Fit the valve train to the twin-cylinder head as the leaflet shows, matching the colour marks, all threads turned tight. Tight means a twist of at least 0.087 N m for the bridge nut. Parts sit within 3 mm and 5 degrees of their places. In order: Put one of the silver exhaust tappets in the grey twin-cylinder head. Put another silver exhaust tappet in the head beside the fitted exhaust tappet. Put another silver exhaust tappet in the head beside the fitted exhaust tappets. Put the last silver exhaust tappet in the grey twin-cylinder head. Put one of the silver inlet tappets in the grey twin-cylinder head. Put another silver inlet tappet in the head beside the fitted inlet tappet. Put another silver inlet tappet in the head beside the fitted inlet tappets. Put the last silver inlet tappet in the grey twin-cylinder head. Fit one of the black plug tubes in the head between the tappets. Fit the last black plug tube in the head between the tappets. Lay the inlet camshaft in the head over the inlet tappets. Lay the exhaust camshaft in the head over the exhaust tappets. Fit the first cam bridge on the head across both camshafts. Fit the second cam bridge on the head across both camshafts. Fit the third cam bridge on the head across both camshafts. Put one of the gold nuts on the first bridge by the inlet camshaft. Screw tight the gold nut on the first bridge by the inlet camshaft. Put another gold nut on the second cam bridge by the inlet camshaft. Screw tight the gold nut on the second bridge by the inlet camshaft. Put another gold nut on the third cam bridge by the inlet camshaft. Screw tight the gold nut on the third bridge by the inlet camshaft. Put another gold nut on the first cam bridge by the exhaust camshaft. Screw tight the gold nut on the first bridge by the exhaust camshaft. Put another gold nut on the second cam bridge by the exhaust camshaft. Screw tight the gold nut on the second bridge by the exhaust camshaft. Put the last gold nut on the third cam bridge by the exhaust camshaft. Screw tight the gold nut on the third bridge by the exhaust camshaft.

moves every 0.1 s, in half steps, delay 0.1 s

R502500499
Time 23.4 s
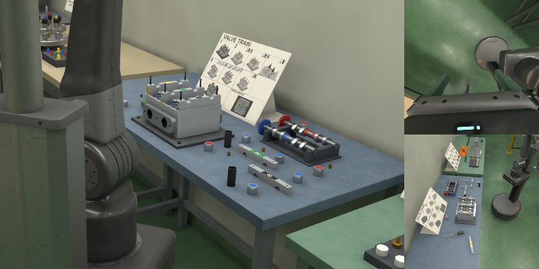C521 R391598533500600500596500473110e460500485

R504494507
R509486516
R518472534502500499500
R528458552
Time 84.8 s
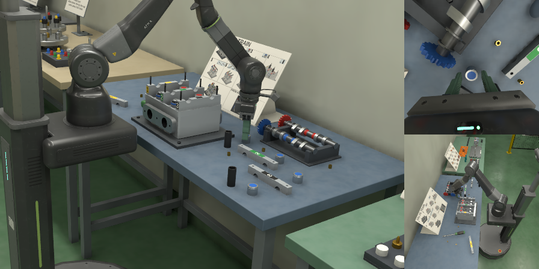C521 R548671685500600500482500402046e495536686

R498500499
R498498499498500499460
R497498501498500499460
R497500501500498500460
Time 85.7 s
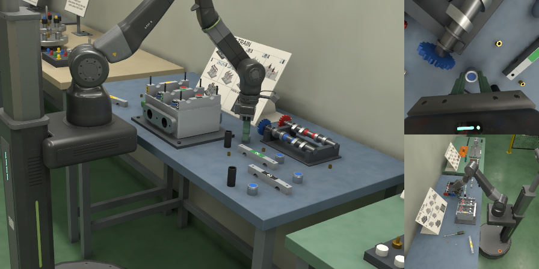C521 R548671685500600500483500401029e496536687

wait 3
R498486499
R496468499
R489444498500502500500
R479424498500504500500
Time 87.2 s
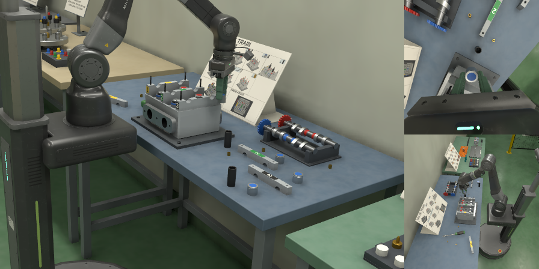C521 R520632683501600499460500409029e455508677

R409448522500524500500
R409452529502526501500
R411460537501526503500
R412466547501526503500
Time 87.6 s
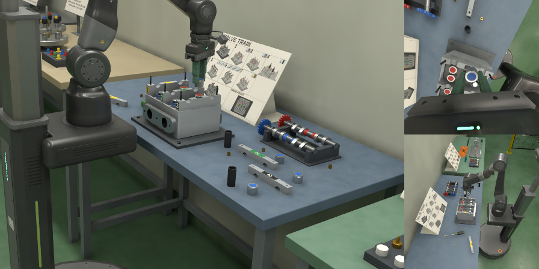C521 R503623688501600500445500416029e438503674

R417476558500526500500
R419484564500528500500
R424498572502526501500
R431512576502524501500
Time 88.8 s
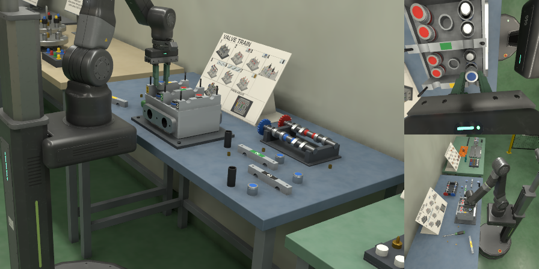C521 R472638718500600499418500443029e431503685

hold
hold
R501500498
hold
hold
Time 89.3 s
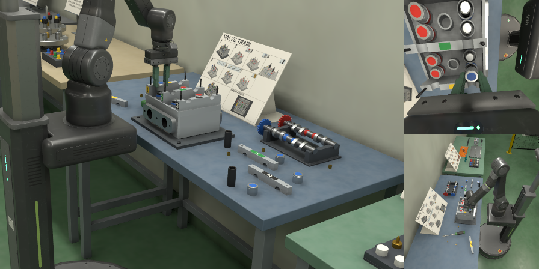C521 R472638718500600499418500443029e432503685

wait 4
R501500498
hold
hold
hold
R500502500
R500506500
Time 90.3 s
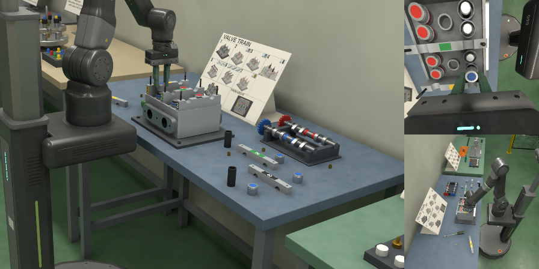C521 R472638718500600499418500443029e432503685

R500510500
R498510499
R498510499
R499510497
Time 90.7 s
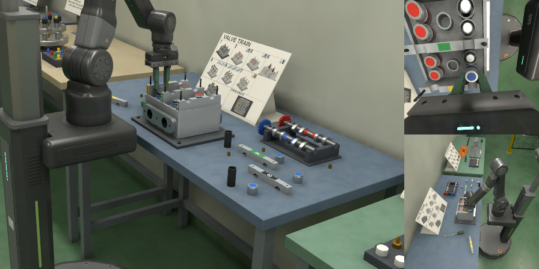C521 R472640718500600499418500443029e433504687

R501508498
R502504497
R501502498
R497500501
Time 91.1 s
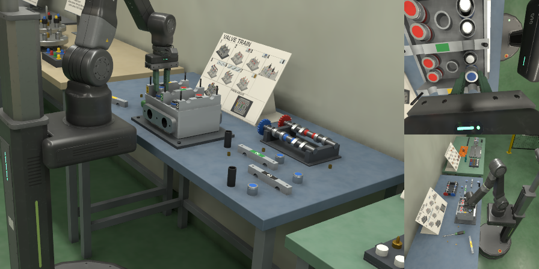C521 R473642718500600500418500443029e434505689

R499500502500500500500
R502500501
R500500500
R497500498
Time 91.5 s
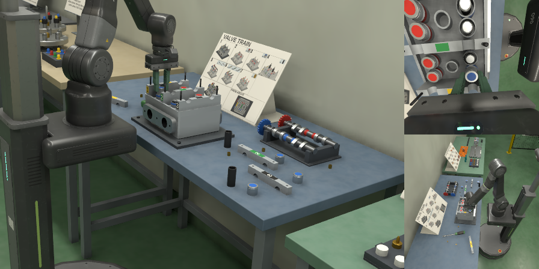C521 R473643718500600499418500443029e435505689

hold
R499504497
R500508500
R500508500
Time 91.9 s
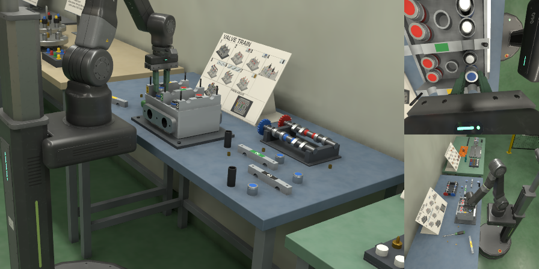C521 R472643718500600500418500443029e435505690

R500506500
R498508499
R498506499
hold
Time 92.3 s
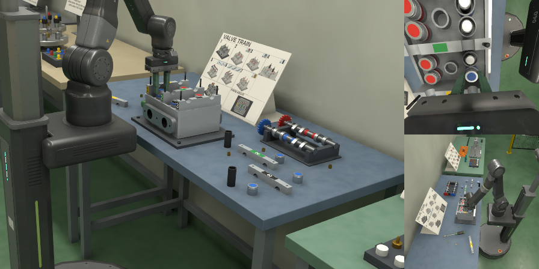C521 R472645718500600500418500443029e436506692

hold
R500500500500500500510
R500500500500500500509
hold
hold
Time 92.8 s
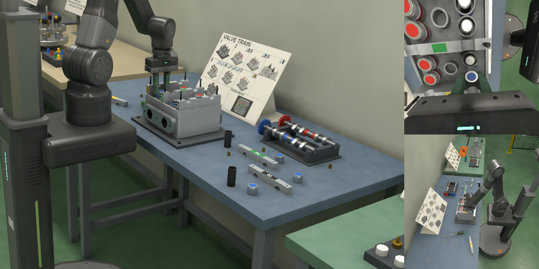C521 R472645718500600499418500443029e436506692

hold
hold
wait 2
R499484497
R501466496
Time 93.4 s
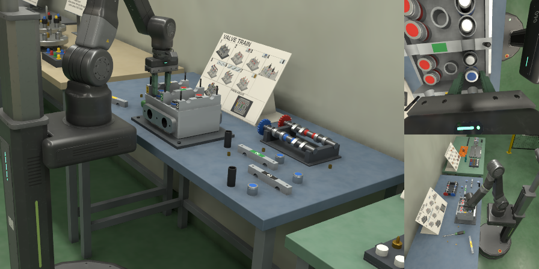C521 R472645718500600499418500443038e436506692

R509442489
R524426482500500500508
R546426466
R566436450
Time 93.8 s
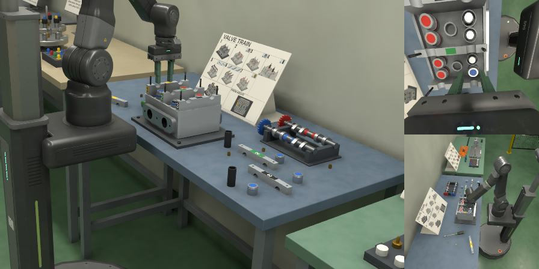C521 R476632715500600500418500443038e430502681

R580454440
R588470436
R591484435
R592492433
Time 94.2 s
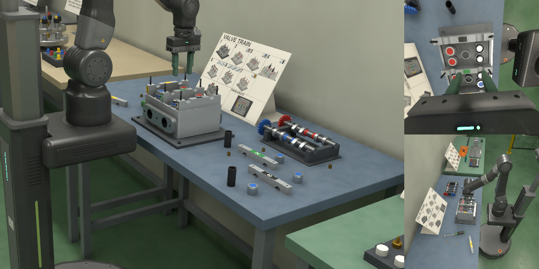C521 R494623703500600500418500443046e430502674

R590498432
R590504432
R592510433
R592514433
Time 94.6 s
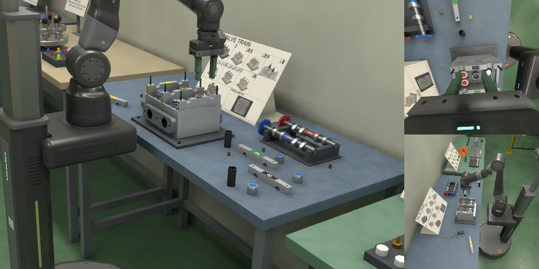C521 R513622688500600500418500443046e442504675

R590518432
R589520434
R589524434500500500500
R588530436
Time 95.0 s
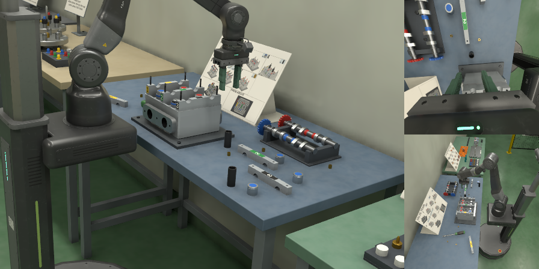C521 R535627672500600500418500443046e463510673

R586534435
R585536436
R583540440
R580546440
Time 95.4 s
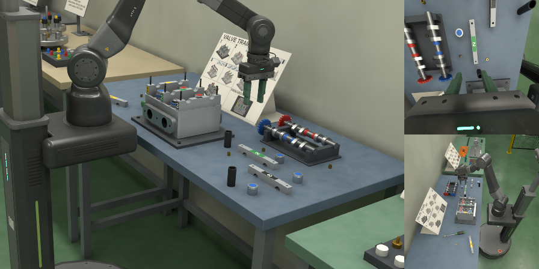C521 R552633660499600501418500443046e476517670

R576554442
R571562446
R557572456
R541576470
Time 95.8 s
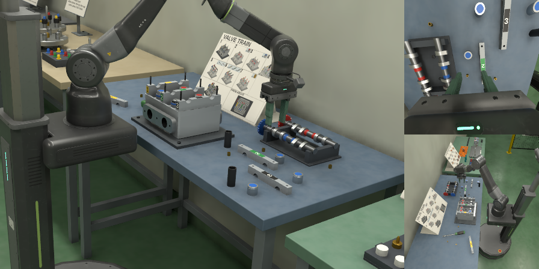C521 R569648647499600500418499443046e497534664

R522560485
R505538496
R497518501
R496506499
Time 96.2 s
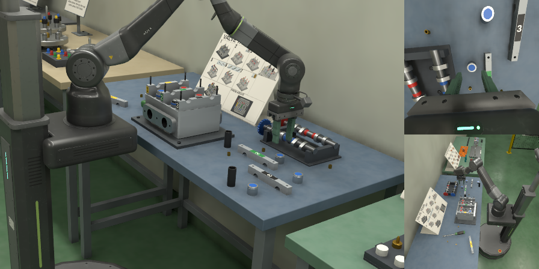C521 R572657645499600500418500443046e502540663

hold
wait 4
R496498502
hold
R496496502
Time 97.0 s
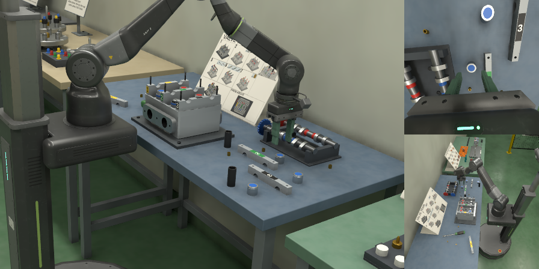C521 R572658645500600500418500443046e502540663

hold
hold
R497508501
R497520501
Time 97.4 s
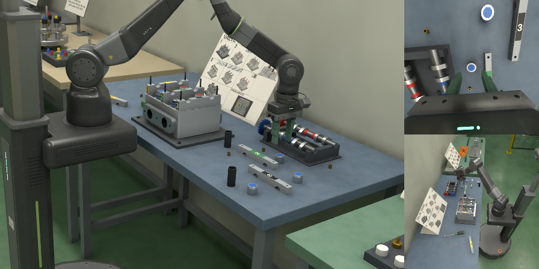C521 R572658645500600500418500443046e502541663

R498534499
R498544499
R498542499
R497534501
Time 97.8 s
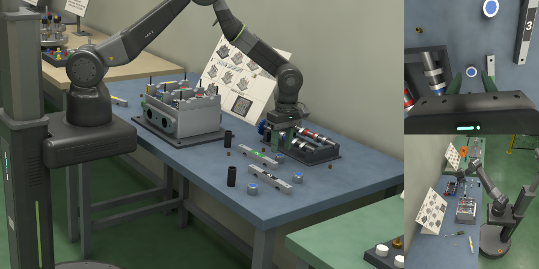C521 R572666645500600500418500443046e505544663

R497526501
R497518501
R497508501
hold
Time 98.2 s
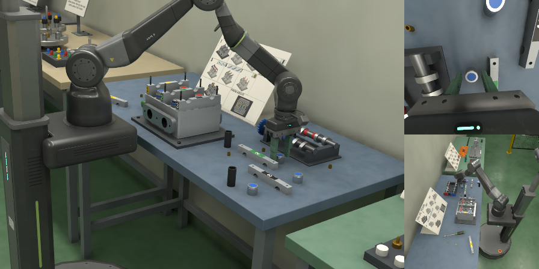C521 R572671645500600500418500443046e508548662

R497498501
R497498501498500499460
R497498501498500499460
R497498501501500498460
R497498501501500498467
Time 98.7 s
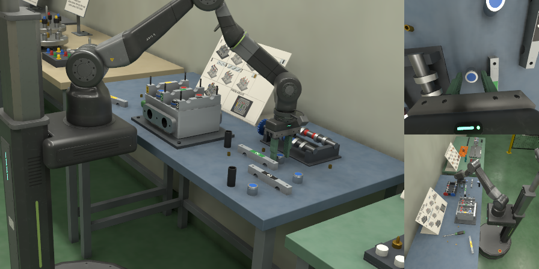C521 R572671645500600499418500443033e508548663

R498498499500500500500
hold
R497498501
hold
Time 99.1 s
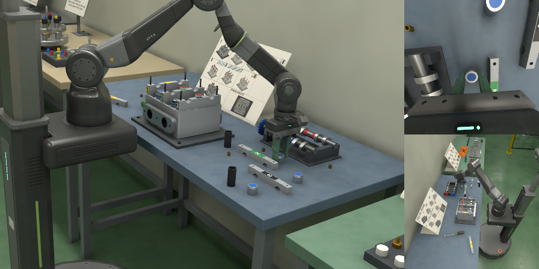C521 R572671645500600500418500443029e508548663

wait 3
R497484501
R493468503
R480446513
R463430524
